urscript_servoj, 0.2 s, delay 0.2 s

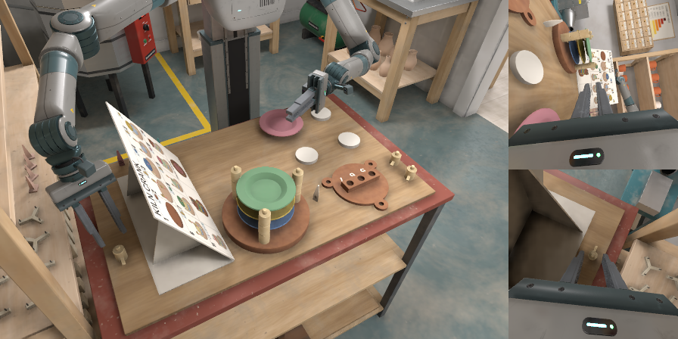R joints 84 62 -96 49 -72 61 -34, 711 -682 921, 36 11 -93, 29 -96 -1, 44. L joints 28 28 -54 115 53 -20 78, 557 -103 968, 41 -91 -5, 2 -5 100, 15. Torso joints 733. Base. Camera 1323 -612 1640, -64 32 -70, 45 89 -1
servoj([1.4691, 1.0821, -1.6773, 0.8578, -1.2562, 1.0627, -0.6002]) # right
rq_move(167) # right
servoj([0.4955, 0.4818, -0.9430, 2.0061, 0.9171, -0.3442, 1.3624]) # left
rq_move(226) # left
set_torso([0.733])
set_base([0.000, 0.000, 0.0000])

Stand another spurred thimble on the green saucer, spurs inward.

servoj([1.4544, 1.0627, -1.6739, 0.8219, -1.2473, 1.0536, -0.6219]) # right
servoj([0.4961, 0.4820, -0.9438, 2.0054, 0.9182, -0.3431, 1.3618]) # left
set_base([0.000, 0.000, 0.0003])
